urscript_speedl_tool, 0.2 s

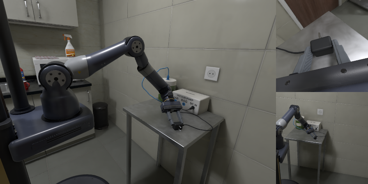R 217 370 618, 18 58 -80, -97 -1 -23, 45. Base. Camera 402, 1 31 95, 100 -3 0

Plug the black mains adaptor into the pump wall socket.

speedl(in_tool([0.052, -0.002, -0.057, 0.00, 0.00, 0.00]), a=5)
rq_move(174)
set_base([0.000, 0.000, 0.00])
